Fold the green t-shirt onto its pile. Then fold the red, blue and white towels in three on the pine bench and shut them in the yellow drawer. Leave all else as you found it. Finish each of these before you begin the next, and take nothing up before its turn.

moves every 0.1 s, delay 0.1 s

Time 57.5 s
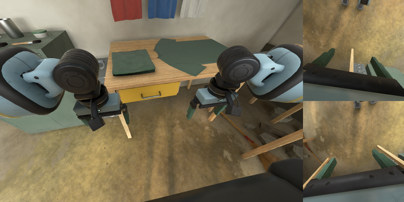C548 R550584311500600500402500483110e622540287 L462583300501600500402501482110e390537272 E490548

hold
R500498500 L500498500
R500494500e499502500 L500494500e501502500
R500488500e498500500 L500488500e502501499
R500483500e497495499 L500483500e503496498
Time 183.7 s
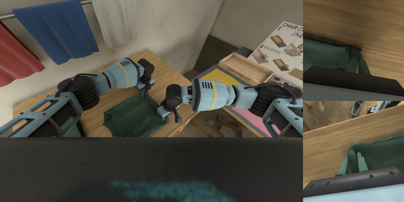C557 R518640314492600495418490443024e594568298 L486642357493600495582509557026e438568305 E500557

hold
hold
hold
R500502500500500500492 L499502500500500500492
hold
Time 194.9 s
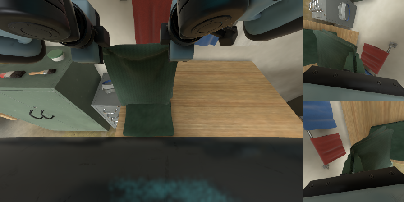C557 R515545334500571571500571429008e591498292 L462547334500570571500429570007e388530294 E500557

hold
hold
hold
hold
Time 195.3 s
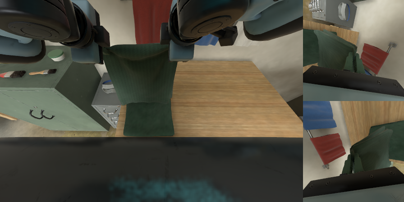C557 R515545334500571571500571429008e591498292 L462547334500570571500429570007e388530295 E500557

hold
hold
hold
hold
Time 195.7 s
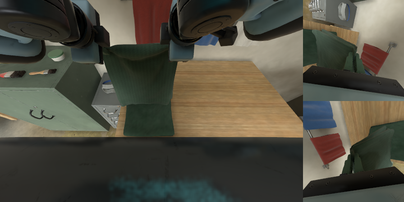C557 R515545334500571571500571429008e591498292 L462547334500570571500429570007e388530295 E500557

hold
hold
hold
hold
R500500501 L500500501
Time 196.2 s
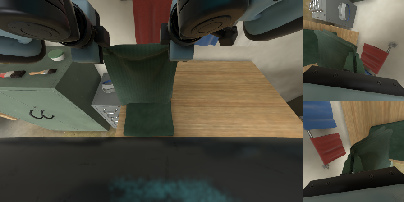C557 R515545334500571571500571429008e591498292 L462547334500570571500429570007e388530295 E500557

R501501503 L500501503e498495498
R501501507 L500501507e498492497
R502502510 L500501510e499494498
R502502514 L502502513e501497500
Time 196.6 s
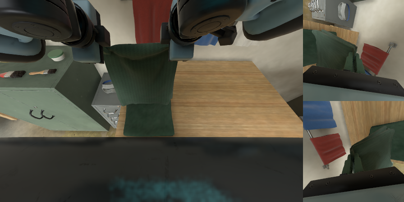C557 R515545335500571571500571429008e591499293 L462547335500570571500429570007e388528294 E500557

R502503518 L502503517
R502503521 L503503521
R503505524 L503505524
R503505528 L503504527
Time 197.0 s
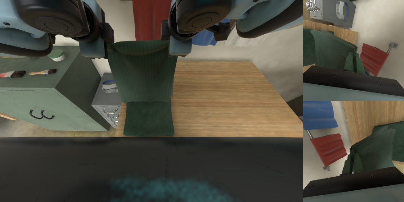C557 R516547343500571571500571429008e592502294 L463549343500571571500429571007e389528295 E500557

R504505530 L503505529
R503505531 L504505531
R503505531501499500500e499507504 L504505531
R504505531e496505504 L504504531
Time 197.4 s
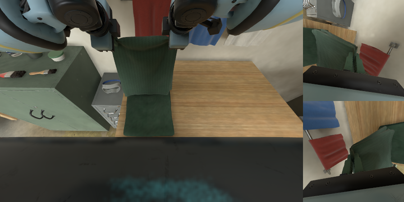C557 R518549355500571570500570429008e591506297 L464551355499571571500429571007e392531297 E500557

R504505530 L504505530500499499500
R503504528 L503504528
R503505526 L503505525
R502503523 L503503522
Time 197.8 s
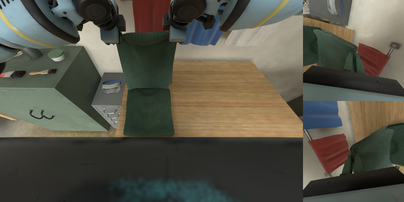C557 R519551368500571571501571429008e589509299 L466553368499571570499430571007e397532300 E500557

R502503518 L502502518
R502502514 L502502514
R501501511 L501501511
R500501508 L501501508
